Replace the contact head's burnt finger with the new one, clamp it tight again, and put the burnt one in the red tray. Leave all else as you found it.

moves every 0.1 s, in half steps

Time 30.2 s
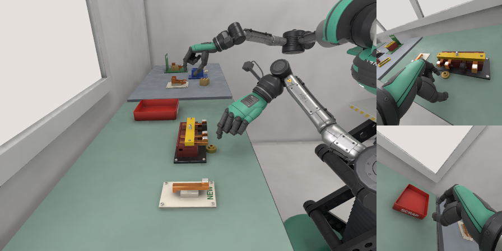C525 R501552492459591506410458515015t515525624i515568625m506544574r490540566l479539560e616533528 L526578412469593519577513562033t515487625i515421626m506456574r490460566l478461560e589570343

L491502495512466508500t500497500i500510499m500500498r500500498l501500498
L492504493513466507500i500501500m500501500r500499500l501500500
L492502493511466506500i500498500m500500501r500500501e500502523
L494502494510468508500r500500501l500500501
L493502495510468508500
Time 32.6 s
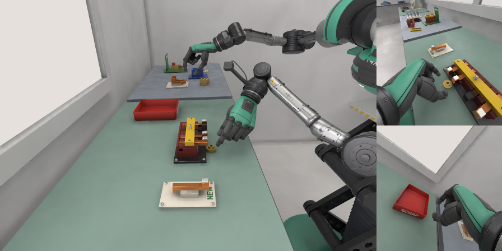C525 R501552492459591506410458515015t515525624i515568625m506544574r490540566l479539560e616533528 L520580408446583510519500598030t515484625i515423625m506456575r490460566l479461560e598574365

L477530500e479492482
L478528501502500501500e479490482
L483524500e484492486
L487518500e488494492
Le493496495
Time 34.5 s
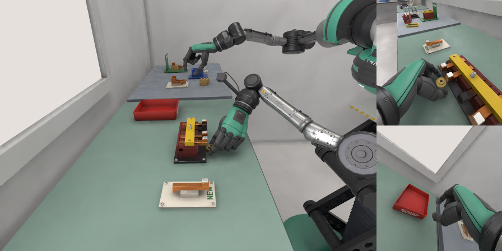C525 R501552492459591506410458515015t515525624i515568625m506544574r490540566l479539560e616533528 L515588409445583511519500598024t516481625i515426626m506456575r490460566l479461560e592571361

Lt499494500i500505500
Li500505500
Lt499494500i500506500
Lt499494500i500506500
Lt499493499i500506499
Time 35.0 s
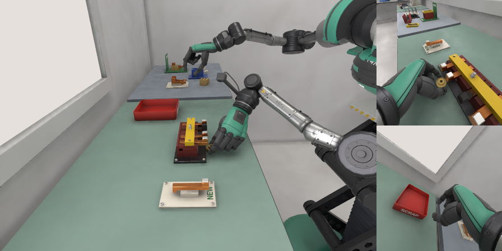C525 R501552492459591506410458515015t515525624i515568625m506544574r490540566l479539560e616533528 L515587409445583511519499598016t516475625i516431626m506456575r490460566l479461560e592571361

Lt499495499m500500499
Lt500490497i501509497m500500497r500500498l500499498
Lt500486496i502514496r500500497l501500497
L501500498m500500497r500500497l501500497
L507492498498500499500m500500497r500500497l501500497e494498492
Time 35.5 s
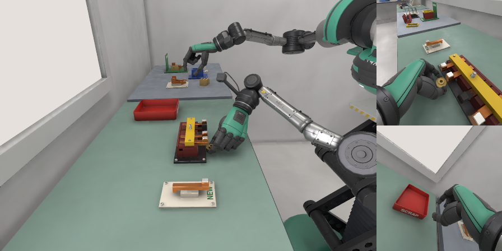C525 R501552492459591506410458515015t515525624i515568625m506544574r490540566l479539560e616533528 L515588409445583511519499598014t517474625i516433625m506456571r490460563l479461557e592571361

L516482497494504498500t499488497i500511498m500500497r500500497e494498492
L525472500487512493500t499492498i500507499m500500497r500500497l500500498e515508505
L533470503480518491500t500494499i500506499m500500497r500500497l500500498e537520526
L530476504477522488500t500493498i501508498m500500497r500499498l500499498e536518530
L520484505473522486500t501491498i502510498m500500497r500499498e522510521
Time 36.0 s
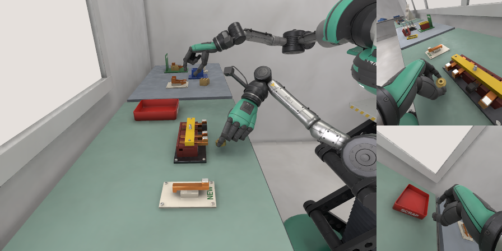C525 R501552492459591506410458515015t515525624i515568625m506544574r490540566l479539560e616533528 L522582409453588505533512594015t515474625i515432626m506456566r490459559l479460553e597573363

L509488505471524486500t501489497i502511497l500499499e506500513
L504494506471524486500t501488497m500499498r500499498l500499498e498498506
L502494505473524486500t501487497i501512497m500499498
L504494506473524486500t501486497i501513497l500499499e492496499
L504494506473524486500r499499499
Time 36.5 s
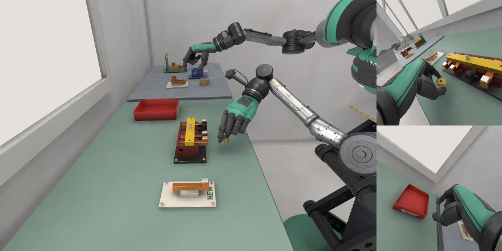C525 R501552492459591506410458515015t515525624i515568625m506544574r490540566l479539560e616533528 L523580410464593490554529579014t516473625i515433625m506455563r490458557l478458551e596573365

L504496508473524486500
L502496507473524486500r499499499e490494499
L504496508473524486500
L504496506473524486500
L505498504473524486500
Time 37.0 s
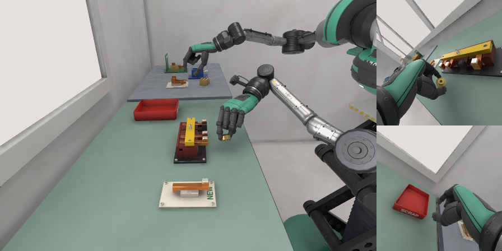C525 R501552492459591506410458515015t515525624i515568625m506544574r490540566l479539560e616533528 L525579411472592473573539556014t516473625i515433626m506455563r489457556l478458551e593571364

L504500506474524484500
L502500505474524484500
L503500503473524486500
L503502503473524486500e480486484
L505502504473524486500
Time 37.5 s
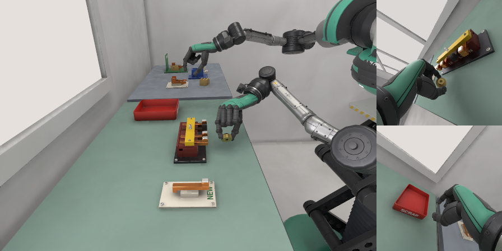C525 R501552492459591506410458515015t515525624i515568625m506544574r490540566l479539560e616533528 L526580412476586456588539528014t516473625i515433626m506455563r489457556l478458551e589569362

L503502503474524484500e478482486
L505504504474524484500e476482485
L503504503473524486500
L504506501473524486500
L506506502474524484500
